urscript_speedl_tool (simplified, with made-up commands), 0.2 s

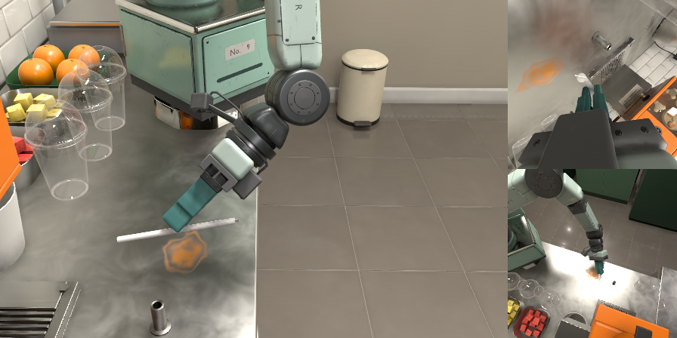R -100 434 531, -70 61 -38, -2 -55 -83, 8. Camera 534, 0 56 83, 100 0 0

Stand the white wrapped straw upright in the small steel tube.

speedl(in_tool([-0.032, 0.061, -0.020, -0.20, 0.31, 0.58]), a=5)
rq_move(231)
